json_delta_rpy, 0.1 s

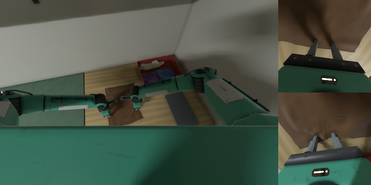R 459 28 14, 0 4 -100, 97 24 0, 46. L 405 229 14, 1 -3 -100, -97 -24 0, 46. Base. Head 0 60. Camera 122 2 816, 50 0 -87, 0 -100 0

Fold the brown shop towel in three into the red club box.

{"right": {"position": {"x": -0.1, "y": 0.0, "z": -1.0}, "rotation": {"roll": -0.2, "pitch": 0.0, "yaw": 0.0}}, "left": {"position": {"x": -0.1, "y": -0.1, "z": -0.9}}}
